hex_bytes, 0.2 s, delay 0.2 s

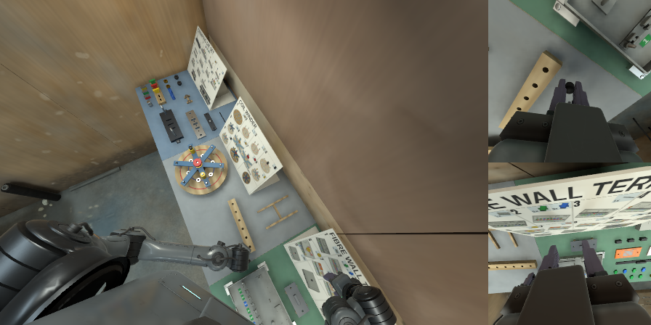R 313 741 -161, 0 100 0, 52 0 -86, 46. L -18 917 -79, 0 100 0, -64 0 -77, 17. Base. Head 29 68. Camera 968, 0 93 38, 100 0 0

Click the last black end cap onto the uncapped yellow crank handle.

80080080080080080082F61272B746800800800FFD800800800800800
